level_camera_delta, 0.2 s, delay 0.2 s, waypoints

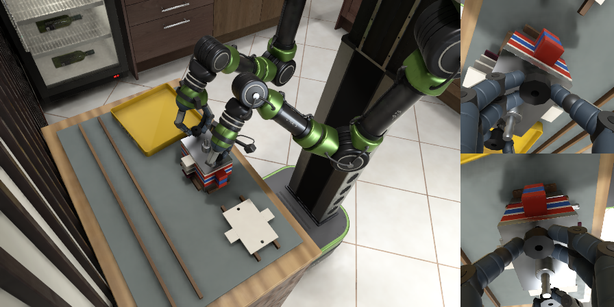R -54 784 681, 8 98 -16, 87 0 49, 24, tips 0 -21 145, 12 19 146, -12 20 146. L 12 784 579, -15 98 9, -51 0 -86, 24, tips 0 20 145, 12 -21 146, -12 -20 147. Base. Camera 1783, 5 80 60, 100 -6 0

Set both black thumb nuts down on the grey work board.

R431478477500500500486t500507498i500495499m500493498 L458478438500500500486t500489496i500511497m500509497 B500500500
